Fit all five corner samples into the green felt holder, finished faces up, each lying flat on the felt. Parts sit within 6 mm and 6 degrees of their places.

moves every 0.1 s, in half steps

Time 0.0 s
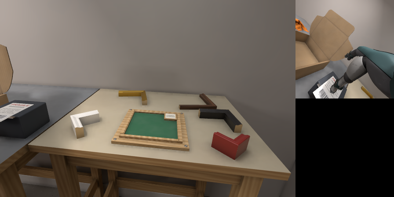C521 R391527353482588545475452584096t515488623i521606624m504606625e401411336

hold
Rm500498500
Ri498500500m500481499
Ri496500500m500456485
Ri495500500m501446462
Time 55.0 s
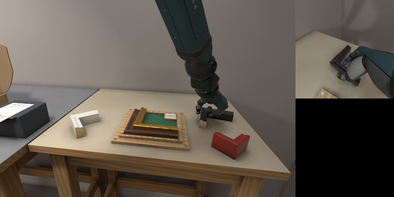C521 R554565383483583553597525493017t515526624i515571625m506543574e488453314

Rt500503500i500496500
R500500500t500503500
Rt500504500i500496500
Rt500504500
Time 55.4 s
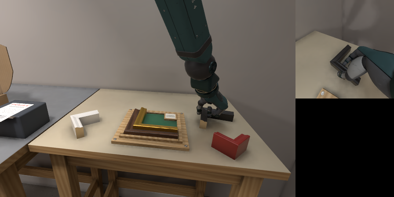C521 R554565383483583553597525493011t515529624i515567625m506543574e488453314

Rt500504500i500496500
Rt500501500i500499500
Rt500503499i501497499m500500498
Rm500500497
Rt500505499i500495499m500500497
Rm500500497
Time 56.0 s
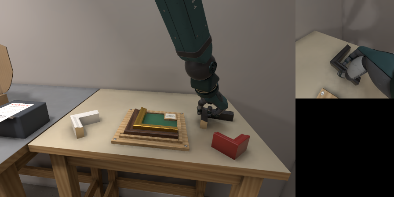C521 R554565383483583553597525493010t515530624i516566625m506543572e488453314

Rm500500497
Rm500500497
hold
hold
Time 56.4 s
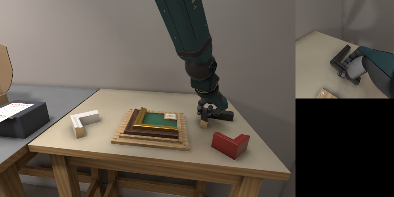C521 R554565383483583553597524493010t515530624i515566625m506543568e488453314

R500500500494494501500
R499498498487486501500
R498498496480476500500
R498498496475470498500
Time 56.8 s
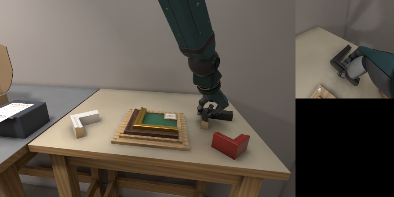C521 R554565382478587544597524500010t515530624i515566625m506543568e488453314

R498498496473464499500
R496498495474462496500
R497498493476460495500
R497498493478458495500
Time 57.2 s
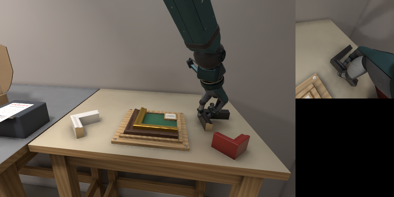C521 R553565379471594518594524524010t515530624i515566625m506543567e488455314

R499498492480458494500
R497500493481458493500
R498500490481458493500
R498500490483456490500
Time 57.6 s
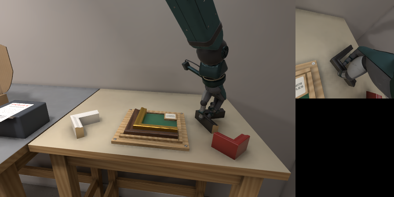C521 R553565377474597496584525548010t515530624i515566625m506543567e489457315

R500500489484456489500
R500500491486456489500
R502500490486458489500
R501500488488458488500
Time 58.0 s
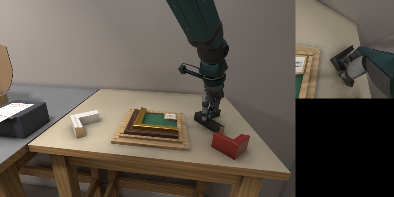C521 R554565374486597479567524570010t515530625i515566625m506543567e488457315

R501500488489458485500
R501500488489456485500
R502500490488458483500
R504500489490458483500
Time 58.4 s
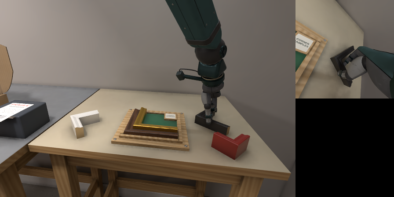C521 R555565371506595470546524585010t515530625i515566625m506543567e488455314

R504500489491458480500
R504502489491460480500
R502502490492460477500
R504502489493462475500
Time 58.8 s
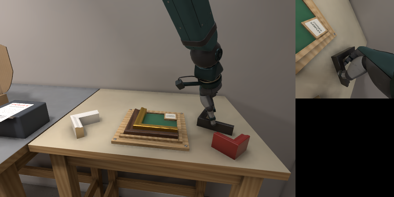C521 R556565369529591469523524594010t516530625i515566625m506543567e487452314

R502500490495464474500
R503502492496470476500
R502502495497476479500
R502502495499482483500
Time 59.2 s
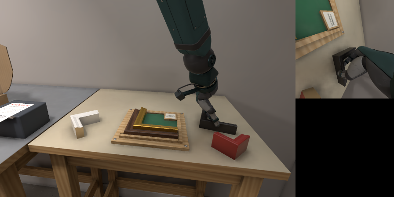C521 R557565368548584474509524597010t516530625i515566625m506543567e486449313

R501500497500488489500
R501500497
hold
R500500500500500500500
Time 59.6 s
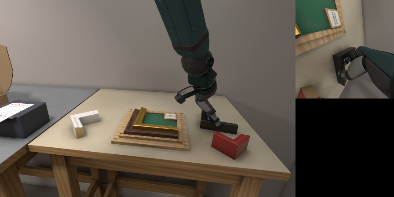C521 R558565368553581476505524597010t516530625i515566625m506543567e486449313

R500500500t500506498
Rt500510497i502491498
Rt500515495i502486496m500501498
R496492500i502485496
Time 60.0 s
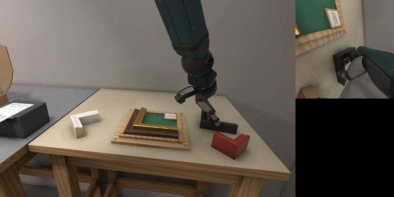C521 R558565368553581477506524597008t516531624i515565625m506544567e486449313

R488480499t500515496m500500497
R474466501502498499500m500500497
R457456502503498501500m500501498
R433458502504496500500
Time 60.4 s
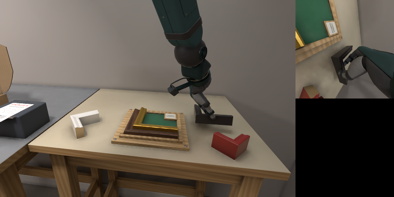C521 R551558368554582478504523597008t514532624i515565625m506545563e483442312

R415464501505496502500
R404476497505496502500
R399486495505494502500
R397496491505494502500t504514496
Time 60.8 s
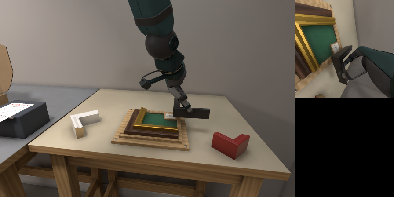C521 R531554368554583484500518598008t513532624i515565625m506545563e474430312

R403502489505494502500
R415510488505496502500
R432514489505496502500
R450514492
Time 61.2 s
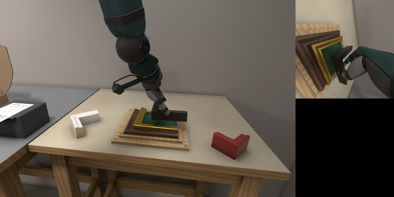C521 R515556366554584490497514599008t515532624i515565625m506545563e468426313

R467512495501498502500
R483508497
hold
hold
hold
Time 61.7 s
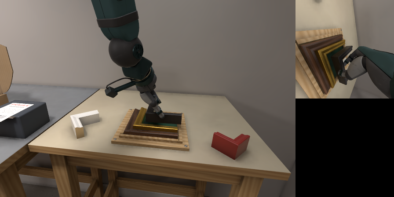C521 R512557365553584490496514599008t515532624i515565625m506545563e466426314

R495504498
R489508496502498499500
R486510493501496497500
R488508492
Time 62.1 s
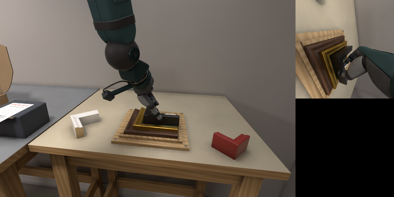C521 R510559364554584491494514599008t515532624i515565625m506545563e466427314

R490506492
R490506492
R493508494
R497510499
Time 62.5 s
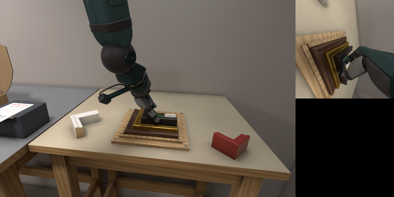C521 R508560363554584491494514599008t515532624i515565625m506545563e466427315

R501512502496500502500
R501510502494500505500
hold
hold
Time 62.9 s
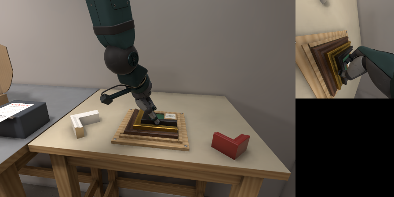C521 R508562363552585489494517598008t515532624i515565625m506545563e467428316

hold
Rt502509497i502490497
Rt500502500i500498500
Rt500499500i500502500
R500500500t500497500i500504500
Rt500492500i500506500m500500501
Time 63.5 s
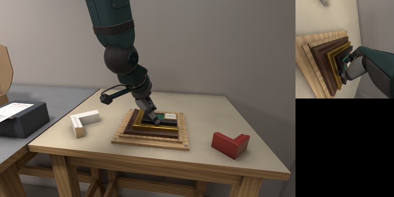C521 R508562363552585489494516598012t515530624i515568625m506545563e467428316

Rt500491500i500505500m500499505
Rt501492500i500501500m500500506
Rt501494500m500500506
Rt501499500i500499500m500500505
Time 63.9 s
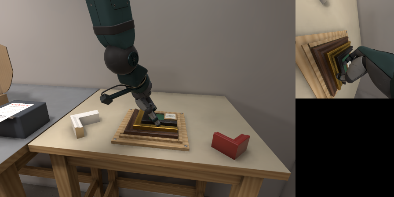C521 R508562363552585489494517598022t515521624i515571625m506545570e467428316

Rt500501500m500500502
Rt500502500m500500502
Rt500502500m500500502
Rt500502500
R496496502t500499500i500503500
R488486503502506505500m500499501
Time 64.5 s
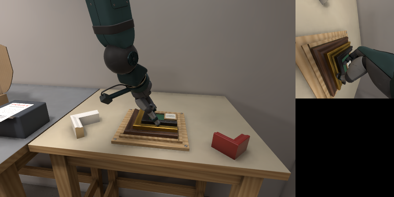C521 R508561363552585489494516598022t515522624i515573625m507544573e467428316

R475472507508512512500t500498500i500502500
R456464509512522521500
R440460512515530528500
R427466513518538536500
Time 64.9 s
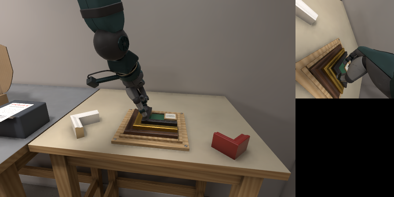C521 R498554365536593490510507599023t515520624i515574625m507543574e461422313

R418472513520542539500
R416482507518544540500
R416488503516544541500
R416494498516546541500
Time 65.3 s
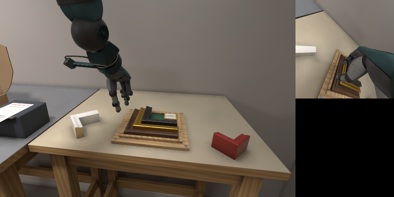C521 R480551367506600496539501592023t515520624i515574625m507543574e454417312

R417496496516546541500
R417500491514548542500
R418504489513548543500
R419508486513546543500
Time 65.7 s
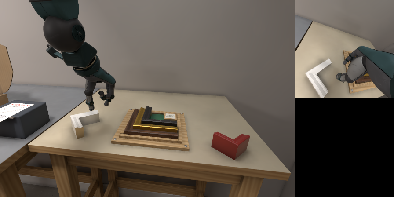C521 R464551366480598508564507577023t515520624i515574625m507543574e448414312

R422510482511544539500
R433512482507540536500
R446512483504532529500
R461514487505524520500
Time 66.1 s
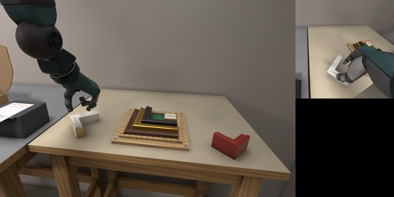C521 R449553363460588524581522555023t515520624i515574625m507543574e443415314

R474512490504516514500
hold
R496502500499502503500
R498500501
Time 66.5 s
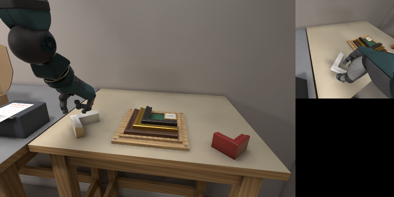C521 R446554362457586527582525551023t515520624i515574625m507543574e442416316

hold
hold
R500508500
R500516500
R498524501
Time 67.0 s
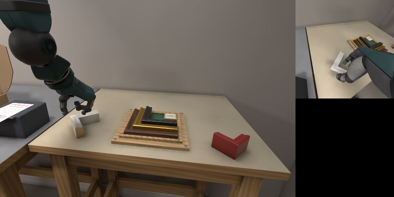C521 R446556362457586527582525551023t515520624i515574625m507543574e442418318

R498528501
R500526500
R500524500t500505500i500495500
R500518500
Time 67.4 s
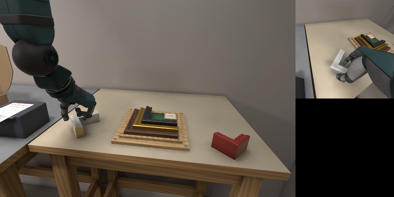C521 R446560362457586527582525551023t515520624i515573625m507543574e443422322

R500514500t500505500i500494500
Rt500504500i500494500
Rt500504500i500494500
Rt500504500i500494500
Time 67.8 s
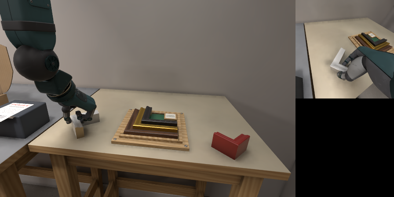C521 R446563362457586527582525551013t515527624i515566626m507543574e444424324

Rt500504500i500494500
Rt500501500i500497499
Rt501504499i501495498m500500498
R500500500499498498500i501496498m500500497
R500500500496492495500t501507499i501494499m500500497
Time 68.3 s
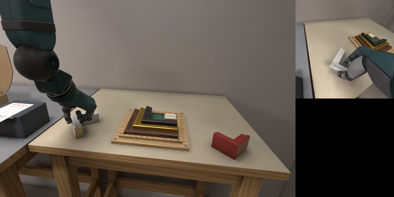C521 R446563362457586527582525552010t515528625i515562625m507543572e444424323

R502498499490484492500t500506499m500500497
R502498499484472488500
R502498499480464485500
R502498499481460482500
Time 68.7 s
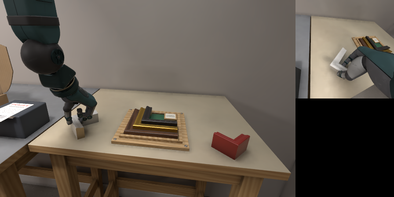C521 R446563362460591513576524561010t516528625i515562626m507543570e443422322

R504500498484458483500
R504500498486456482500m500500499
R504500498486456482500
R505500496488456483500
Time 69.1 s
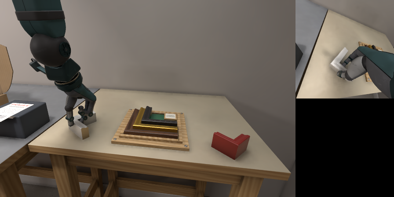C521 R448563360473596489554524580010t516528625i515562626m507544569e443420320

R505500496490456483500
R503500497492454482500
R504500498494454483500
R505500498496456482500
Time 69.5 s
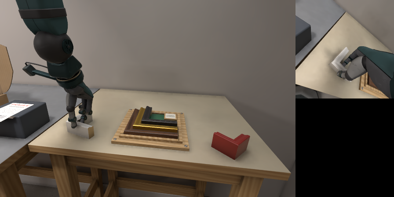C521 R449563359491597477529524593010t516528625i515562626m507544569e442420320

R505500498496456482500
R505500498496454482500
R505502498498454481500
R505502498502456479500
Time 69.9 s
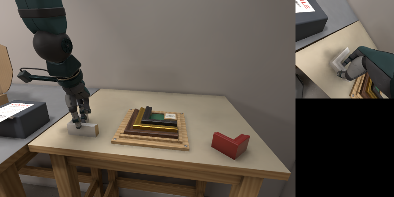C521 R451563358513596476501524597010t516528625i515562626m507544569e442420320

R505502498502456479500
R505502498504456479500
R505502498505458478500
R505502496505460478500
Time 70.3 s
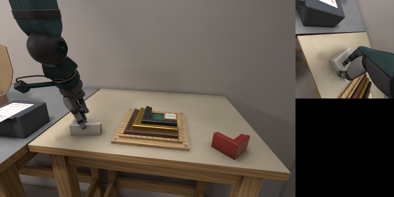C521 R453563358534593485475524594010t516528625i515562626m507544569e441420321

R503502497506466480500
R504502498508474483500
R502502499505480487500
R502500499503488492500
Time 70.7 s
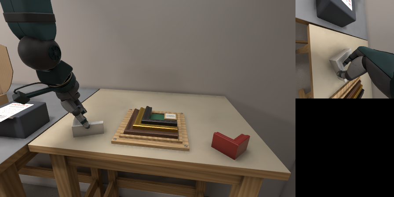C521 R454563358546589497460524589010t516528625i515562626m507544569e441421321

R502500499
hold
Rt498506499
Rt498507498m500500499
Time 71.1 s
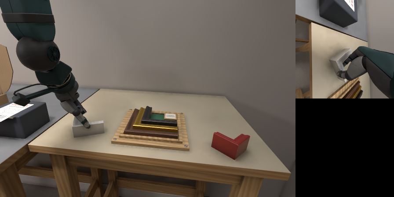C521 R454563358548588499458524587010t515528625i515562626m507544569e441421322

Rt499509498i501492498m500500498
Rm500500497
R505488502500502500500t500509498
R511476506500504500500m500501498
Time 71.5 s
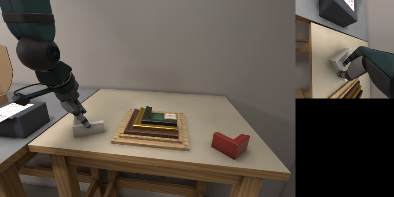C521 R455562359548588499458524587009t515529625i515562626m507544566e441421321

R524460514500508500500i501491498m500501498
R539452520501512502500
R561450529501518502500
R580454536503522501500
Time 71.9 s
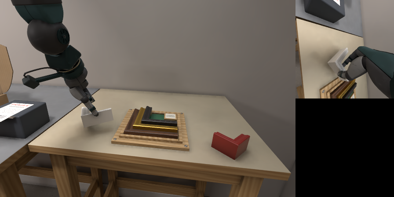C521 R462553362547588495465523591009t514529625i515562626m507545564e443415314

R593464537503524501500t502510497i502490496m500500499
R601476534503526501500t502512497i502488496
R604486528503526501500t502513496i502487495
R607490524503526501500t502515496i502486495
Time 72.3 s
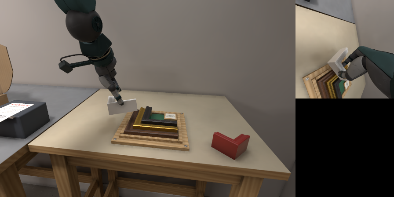C521 R482548369544589489481521596009t514529624i515562626m507545563e450415311

R607494520503524501500t503516495i503484495
R607498513503524501500t503517495
R606504507504524500500
R600510503504522500500i502483494
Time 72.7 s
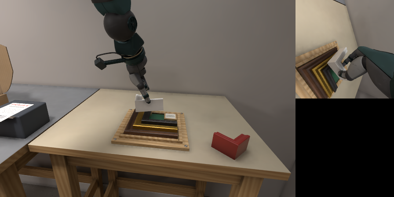C521 R501547372540590484496519598008t514530624i516562626m507545563e460420312

R581522499503516501500
R556530499502512499500
R530532499502506499500
R513526499
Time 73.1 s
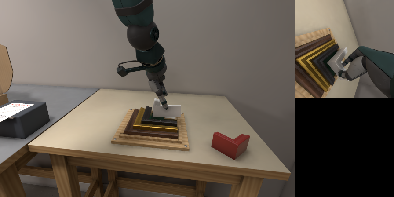C521 R516553372538591481507517598008t514530624i516562626m507545563e467426314

R501516497
hold
hold
hold
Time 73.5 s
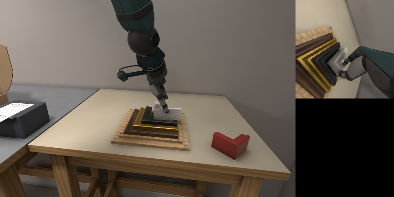C521 R516555371538591481507517598008t514530624i516562626m507545563e468428314

R495500498504502498500
R490502493506504499500t504516495
R487502491506506499500
R485502491506504499500
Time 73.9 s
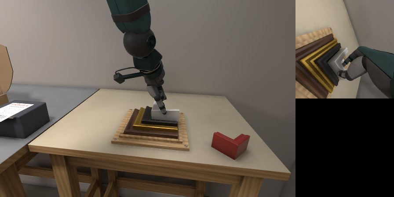C521 R514556370538591484510513599008t515530624i516562626m507545563e467427314

R486504493504504500500
R488506492
R494510496
R499514498
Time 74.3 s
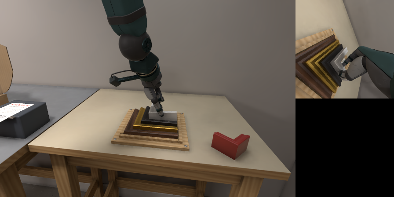C521 R512557369537592485511512599008t515530624i516562626m507545563e467427314

R501516502496500502500
R501514502495500504500
R501508502
R500504500498500501500
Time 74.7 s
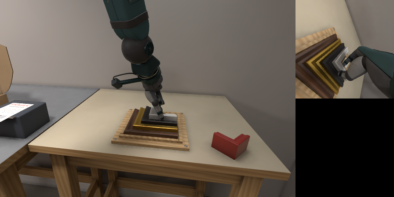C521 R513560369536592483511514598008t514530624i516562626m507545563e468429316

hold
hold
Rt503508498i501491497
Rt500501500i500500501
Rt500498500i500502500
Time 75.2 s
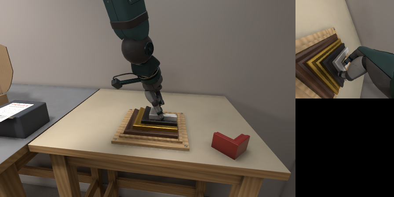C521 R513560369536592483511515598010t514529624i516563627m507545563e468429316

Rt500496500i500504500
Rt501492500i500509499m500500502
Ri500508499m500499505
Ri500504499m499500506
